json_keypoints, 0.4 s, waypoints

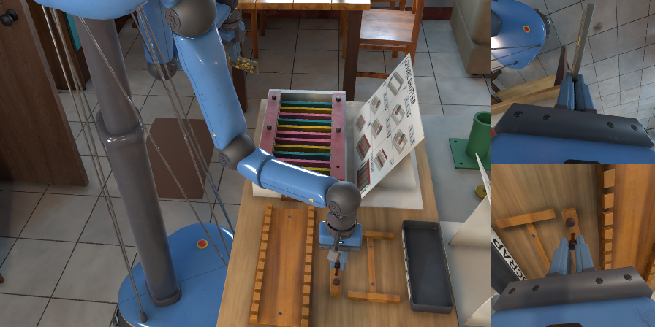R 272 -593 76, 0 0 -100, -88 48 0, 14. L 352 331 145, 6 2 -100, 84 54 6, 7. Base. Camera -171 -1277 1118, 24 71 -66, 93 -36 -6
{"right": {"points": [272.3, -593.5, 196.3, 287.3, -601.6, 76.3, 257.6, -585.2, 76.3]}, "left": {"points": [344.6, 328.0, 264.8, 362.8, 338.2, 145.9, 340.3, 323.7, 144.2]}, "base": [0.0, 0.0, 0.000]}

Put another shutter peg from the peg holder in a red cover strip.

{"right": {"points": [300.4, -540.7, 232.3, 309.2, -545.1, 112.2, 291.7, -535.5, 112.3]}, "left": {"points": [344.6, 327.9, 265.0, 359.9, 336.2, 145.8, 343.1, 325.5, 144.6]}, "base": [0.1, -0.1, 0.000]}
